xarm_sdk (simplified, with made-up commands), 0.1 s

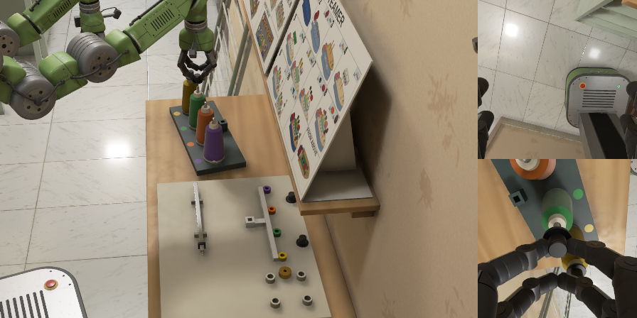R 648 -3 193, 7 14 -99, -91 42 0, 13, tips 18 -13 146, 18 15 146, -18 6 143, -18 -6 143. L 427 310 127, 0 0 -100, 0 -100 0, 126, tips 18 74 147, 18 -74 147, -18 -74 147, -18 74 147. Base. Camera 123 -1537 1144, 31 73 -61, 92 -38 1
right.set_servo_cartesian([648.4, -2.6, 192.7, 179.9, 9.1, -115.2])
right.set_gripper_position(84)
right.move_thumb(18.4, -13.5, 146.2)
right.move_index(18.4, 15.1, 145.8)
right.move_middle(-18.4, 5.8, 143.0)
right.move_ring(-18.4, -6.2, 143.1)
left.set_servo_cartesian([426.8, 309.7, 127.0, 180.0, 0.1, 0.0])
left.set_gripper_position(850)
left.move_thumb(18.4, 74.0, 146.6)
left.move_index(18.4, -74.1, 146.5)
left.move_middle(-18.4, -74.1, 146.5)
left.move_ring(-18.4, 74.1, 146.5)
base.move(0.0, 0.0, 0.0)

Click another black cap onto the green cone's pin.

right.set_servo_cartesian([647.7, -2.8, 187.9, 179.2, 9.3, -115.3])
right.set_gripper_position(0)
right.move_thumb(18.4, -3.3, 141.4)
right.move_index(18.4, -0.8, 139.7)
right.move_middle(-18.4, -1.1, 140.0)
right.move_ring(-18.4, -0.1, 139.8)
base.move(-0.1, -0.1, 0.0)
